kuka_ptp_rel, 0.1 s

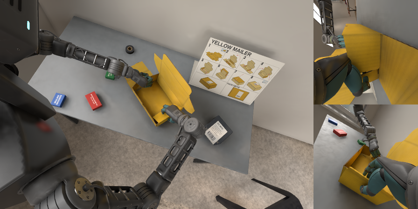R joints 19 31 -17 93 76 -84 -66, 500 -194 60, 2 13 -99, 9 99 13, 32, tips 15 26 123, 24 73 125, 6 73 125, -10 41 63. L joints 32 37 -64 98 20 -14 -46, 578 38 48, 89 -10 -45, 11 99 0, 0, tips 17 -35 107, 20 -49 106, 6 -47 64, -10 -43 56. Torso joints 310. Base. Camera 210 -273 913, 31 18 -93, 77 -62 14

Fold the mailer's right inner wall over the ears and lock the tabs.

R: PTP_REL {A1 -0.27, A2 0.06, A3 0.09, A4 -0.17, A5 0.01, A6 0.14, A7 -0.02}
R: GRIP(16.7)
L: PTP_REL {A1 -1.96, A2 -0.66, A3 1.54, A4 -0.51, A5 -1.87, A6 1.34, A7 -0.35}
L: GRIP(0.2)
